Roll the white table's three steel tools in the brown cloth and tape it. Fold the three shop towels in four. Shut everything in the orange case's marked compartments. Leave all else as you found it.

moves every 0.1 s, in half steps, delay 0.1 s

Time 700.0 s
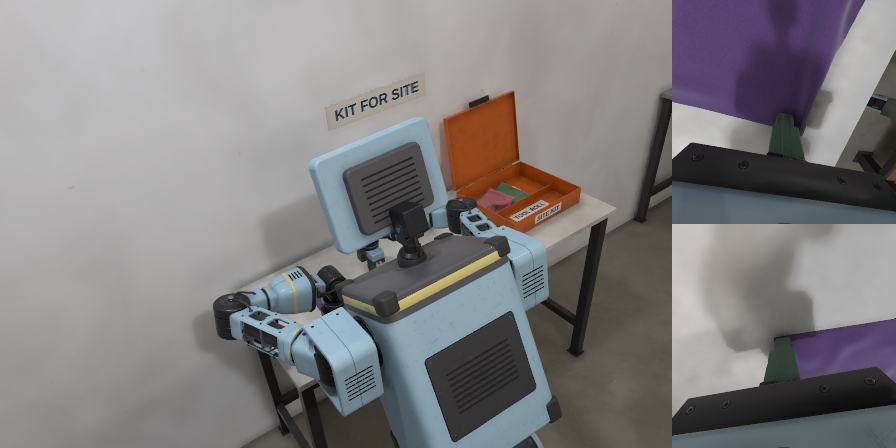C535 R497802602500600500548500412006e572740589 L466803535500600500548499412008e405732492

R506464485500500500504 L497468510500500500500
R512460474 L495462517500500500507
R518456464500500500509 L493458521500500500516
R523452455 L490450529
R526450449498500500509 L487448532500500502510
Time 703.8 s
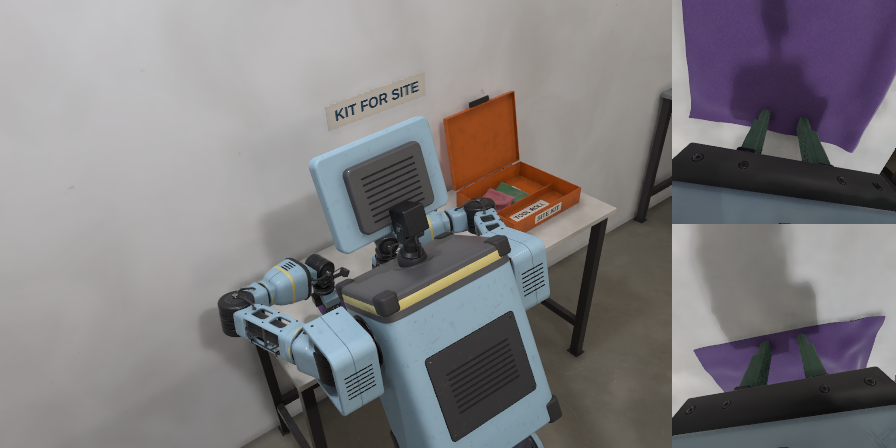C535 R507804576494600497544500410036e586743589 L460804553505600503545500411038e408734495

L500506500500500500497
hold
hold
hold
R500506500500500500495 L500506500500500500496
hold
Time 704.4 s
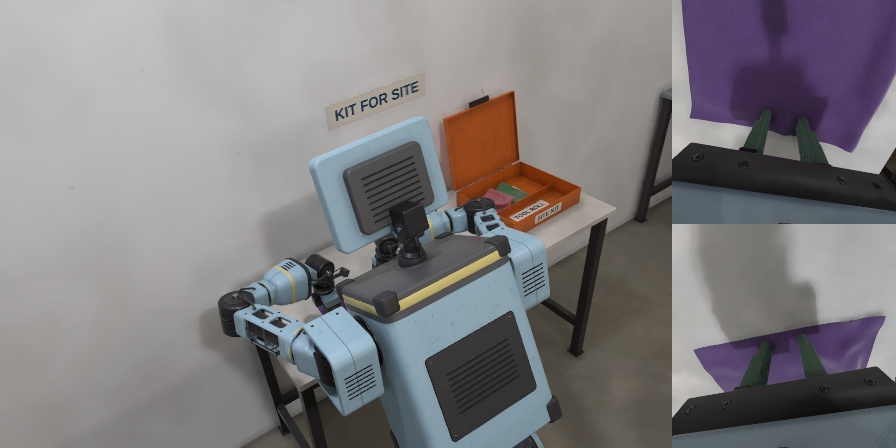C535 R507804576494600497544500410036e586743589 L460804553505600502545500411035e408734495

hold
hold
R500506500498500498495 L500506500500500500495
hold
hold
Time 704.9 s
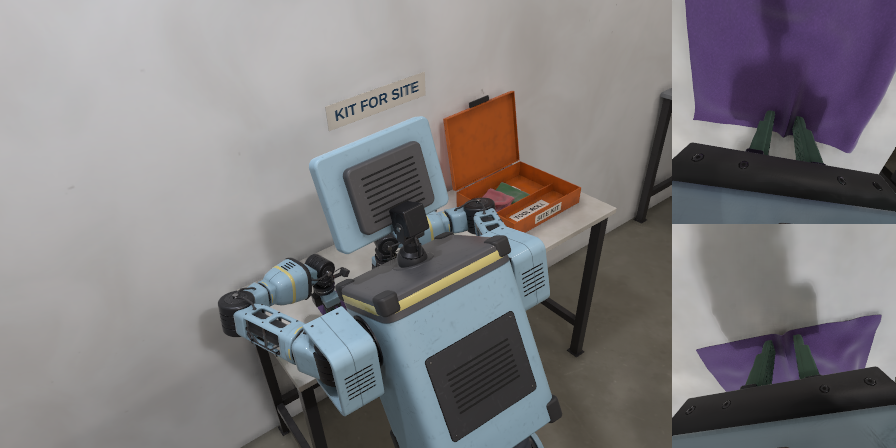C535 R507804576495600497544500410027e585743589 L460804553505600502545500411026e408734495

hold
R500506500500500500495 L500506500500500500495
hold
hold
hold
R500506500498500500495 L500504500500500500495
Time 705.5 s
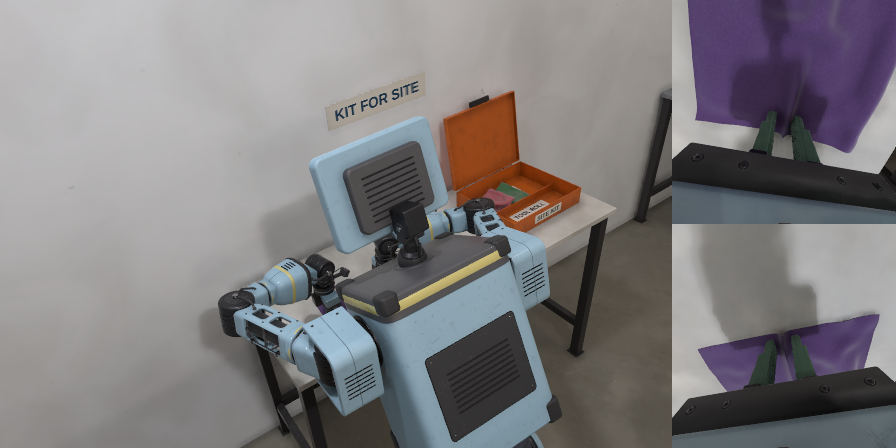C535 R507804576495600498544500410022e585743589 L460804553505600502545500411022e408734495

L500506500
hold
R500508500
R500508500500500500495 L500506500500502500495
R500506500
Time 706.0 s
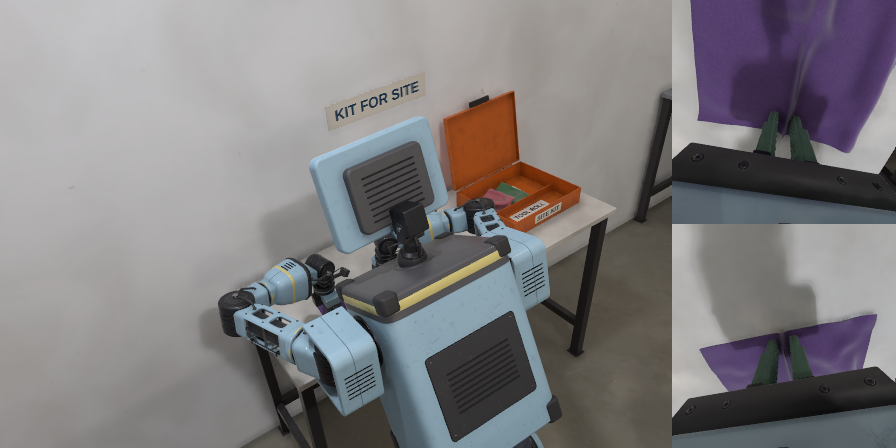C535 R506804577495600497544500410012e585743589 L460804553505600502545500411012e408734495

L500506500500500500500
hold
R500506500498500500494 L500506500500500500494
R500508500498500500494 L500506500500500500494
R500506500 L500506502500500500495
hold
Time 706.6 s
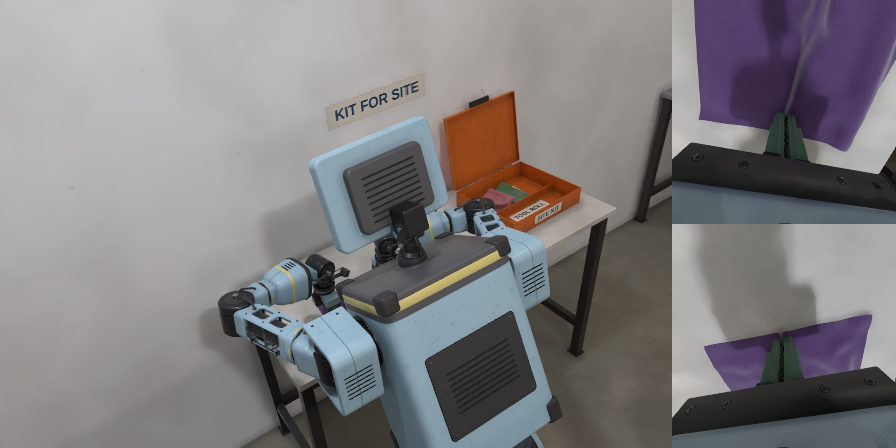C535 R506804577495600497544500410003e585743589 L460804553505600502545500411003e408734496

hold
L500506500
hold
R500508500
hold
R500506500
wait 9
R500508500
hold
R500506500
hold
hold
hold
hold
hold
L500508500
hold
R500508500 L500506500
hold
R500506500
hold
hold
hold
hold
hold
hold
hold
R500508500
hold
R500506500
L500508500
hold
L500506500
hold
hold
hold
hold
R500508500
hold
R500506500
hold
hold
hold
hold
hold
R500504500 L500504500
R500502500
R500502500500498502500 L500502500500502498500
R500500500
L500500500
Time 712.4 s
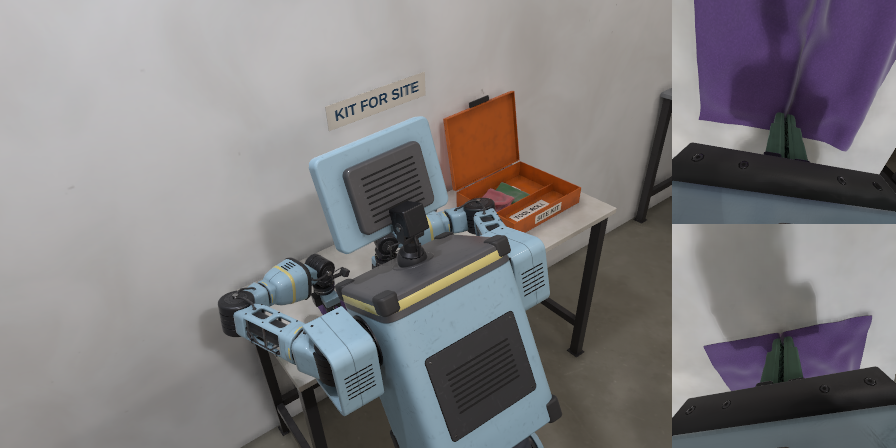C535 R507804576494600497545500410003e586743589 L460804553506600502544500410002e408734495

hold
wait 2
R500488502 L500488502
R497474506 L497474504
R497460508 L497462506
R497456506 L497456508
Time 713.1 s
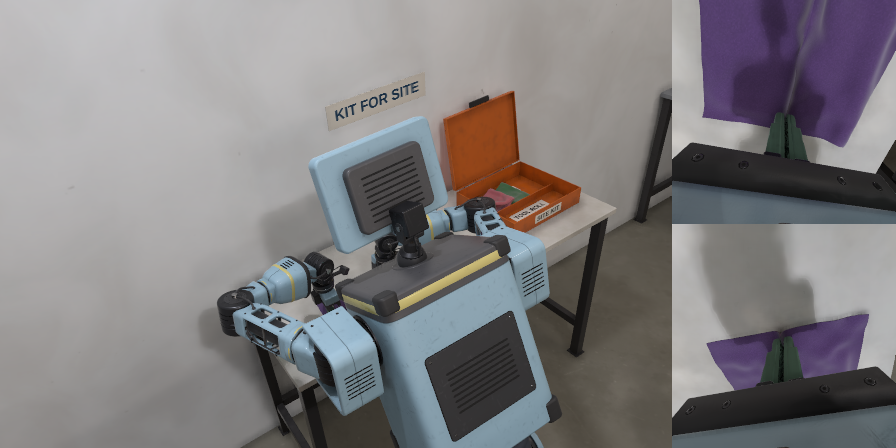C535 R506800577494600497544500410003e586741589 L459800554506600503544500410002e408731495

R495448509 L496446512
R492442515 L494442513
R489438521 L491438521
R486438526 L488438528
R485440534 L485440534
